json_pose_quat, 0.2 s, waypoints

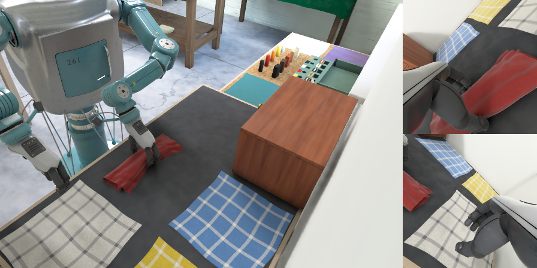R 555 -325 103, 0 0 -100, 99 14 0, 36, tips 15 22 125, 21 72 125, 4 72 125. L 579 -72 16, 0 1 -100, -99 -14 0, 51, tips 14 -4 124, 22 -69 126, 4 -70 125. Base. Camera 1104 -426 687, -48 57 -67, 73 68 6
{"right": {"position": [0.555, -0.325, 0.103], "rotation": [0.000, 0.657, 0.754, 0.001], "gripper": 0.036, "thumb": [0.015, 0.022, 0.125], "index": [0.021, 0.072, 0.125], "middle": [0.004, 0.072, 0.125]}, "left": {"position": [0.579, -0.072, 0.016], "rotation": [0.002, -0.753, 0.658, 0.002], "gripper": 0.051, "thumb": [0.014, -0.004, 0.124], "index": [0.022, -0.069, 0.126], "middle": [0.004, -0.070, 0.125]}, "base": [0.000, 0.000, 0.000]}

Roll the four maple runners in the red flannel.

{"right": {"thumb": [0.015, 0.021, 0.125], "index": [0.021, 0.073, 0.126], "middle": [0.004, 0.071, 0.125]}, "left": {"position": [0.576, -0.072, 0.016], "gripper": 0.036, "thumb": [0.016, -0.023, 0.123], "index": [0.021, -0.054, 0.122], "middle": [0.004, -0.068, 0.124]}, "base": [0.001, 0.000, 0.000]}
